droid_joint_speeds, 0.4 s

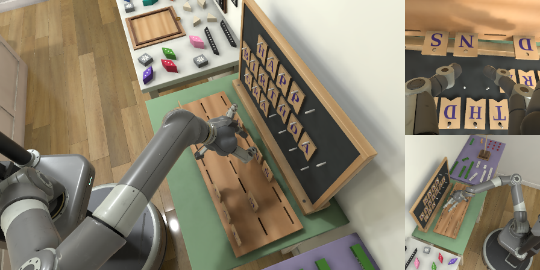R joints 49 64 95 111 -115 65 -55, 708 164 133, 64 25 -73, -36 93 0, 38, tips 0 -32 176, 30 123 158, 0 30 178, -30 125 157. Torso joints 549. Base. Camera 630 -249 851, -7 53 -85, 100 0 -8

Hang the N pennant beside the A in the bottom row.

[0.03, 0.06, -0.07, 0.02, -0.01, -0.04, -0.04, 0.75, 0.000, 0.000, 0.000, 0.000, 0.000, 0.000, 0.000, 0.000, 0.000, 0.000, 0.000, 0.000, -0.001, 0.000, 0.000, 0.000]
